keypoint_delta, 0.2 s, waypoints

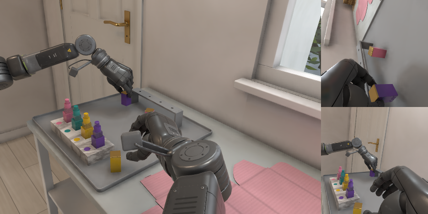R -40 314 461, -54 70 47, 10 -50 86, 36, tips 15 21 124, 21 72 125, 4 72 125, -12 73 122, -28 75 109. L -108 400 908, 30 87 40, -80 0 59, 11, tips 15 -28 124, 15 -64 125, 7 -45 63, -10 -43 56, -22 -42 51. Base. Camera 472, 2 44 90, 100 -5 0

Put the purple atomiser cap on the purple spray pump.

R500500500500502496501498504t500500500i500500500m500500500r500500500l500500500 L490476453512500492494500504t502476492i504523491m500500500r500500500l500500500 B500500500
